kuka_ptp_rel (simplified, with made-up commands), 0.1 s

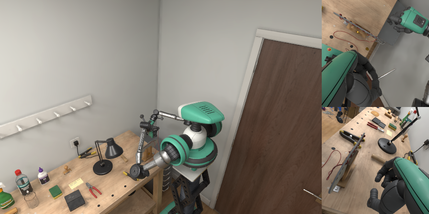R joints 56 21 -49 58 90 -80 -60, 524 -62 175, -16 10 -98, 9 99 9, 7, tips 18 32 107, 18 63 108, 7 44 74, -10 40 66, -22 39 60. L joints 33 34 -26 130 76 -95 131, 344 7 368, -18 -94 -30, -40 -21 89, 0, tips 17 -38 106, 19 -51 108, 7 -45 63, -10 -43 56, -22 -41 51. Torso joints 455. Base. Camera -566 968 1406, 58 -62 -52, -72 -70 3

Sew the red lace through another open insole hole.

R: PTP_REL {A1 -1.16, A2 0.69, A3 -0.12, A4 2.46, A5 -0.13, A6 0.18, A7 0.65}
R: GRIP(6.8)
L: PTP_REL {A1 -2.47, A2 -0.18, A3 -2.34, A4 0.01, A5 -3.85, A6 1.80, A7 2.21}
